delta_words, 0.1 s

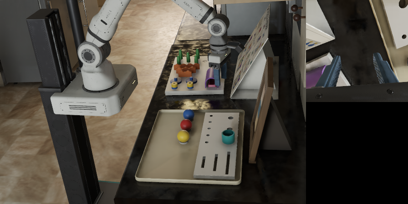R 174 822 1637, -1 100 0, -50 0 -87, 54. Base. Camera 939, -5 48 88, 99 11 0

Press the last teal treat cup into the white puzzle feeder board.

R left 3 down 3 near 57 ccw 1 B500500500
